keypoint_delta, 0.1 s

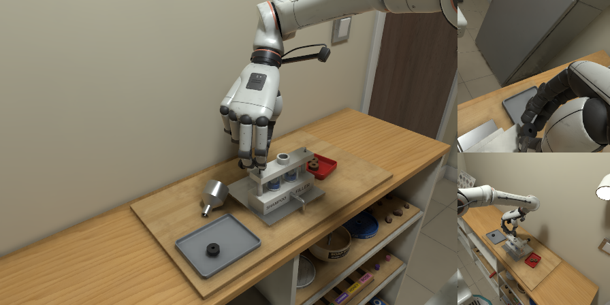R 51 411 651, -3 100 0, -40 -1 -92, 17, tips 21 46 176, 34 85 177, 9 85 177, -15 61 79, -31 59 72. Base. Camera 577, -2 52 85, 100 4 0

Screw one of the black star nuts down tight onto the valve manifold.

R501501499493500488506500516t500511497i499495498m500494497r500500499l501500500
